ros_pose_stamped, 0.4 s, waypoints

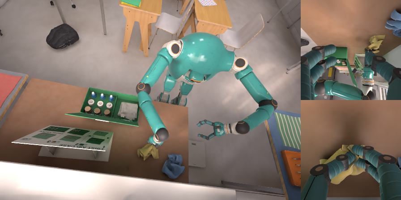R 634 -239 79, 4 -1 -100, -3 100 -1, 0, tips 0 -1 145, 12 10 148, -12 12 144. L 528 43 197, 0 -70 -72, 100 1 0, 49, tips 0 34 146, 12 -33 147, -12 -33 147. Base. Camera 799 -416 1028, -45 11 -89, -12 98 18
right_pose: {position: {x: 0.6341, y: -0.2392, z: 0.0790}, orientation: {x: -0.017, y: 1.000, z: -0.004, w: 0.018}}
right_gripper: {position: 0.0000}
right_thumb: {thumb_x: 0.0000, thumb_y: -0.0008, thumb_z: 0.1445}
right_index: {index_x: 0.0115, index_y: 0.0099, index_z: 0.1477}
right_middle: {middle_x: -0.0115, middle_y: 0.0124, middle_z: 0.1444}
left_pose: {position: {x: 0.5282, y: 0.0434, z: 0.1975}, orientation: {x: 0.653, y: 0.658, z: -0.265, w: 0.266}}
left_gripper: {position: 0.0494}
left_thumb: {thumb_x: 0.0000, thumb_y: 0.0336, thumb_z: 0.1458}
left_index: {index_x: 0.0115, index_y: -0.0331, index_z: 0.1466}
left_middle: {middle_x: -0.0115, middle_y: -0.0328, middle_z: 0.1466}
base: {forward: 0.0000, left: 0.0000, turn_left: 0.000}

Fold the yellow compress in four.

right_pose: {position: {x: 0.6112, y: -0.2171, z: 0.1414}, orientation: {x: -0.047, y: 0.998, z: 0.007, w: 0.050}}
right_thumb: {thumb_x: 0.0000, thumb_y: 0.0118, thumb_z: 0.1367}
right_index: {index_x: 0.0115, index_y: -0.0049, index_z: 0.1407}
right_middle: {middle_x: -0.0115, middle_y: 0.0078, middle_z: 0.1426}
left_pose: {position: {x: 0.5223, y: 0.0523, z: 0.1980}, orientation: {x: 0.642, y: 0.647, z: -0.291, w: 0.292}}
left_gripper: {position: 0.0496}
left_thumb: {thumb_x: 0.0000, thumb_y: 0.0337, thumb_z: 0.1458}
left_index: {index_x: 0.0115, index_y: -0.0332, index_z: 0.1465}
left_middle: {middle_x: -0.0115, middle_y: -0.0328, middle_z: 0.1465}
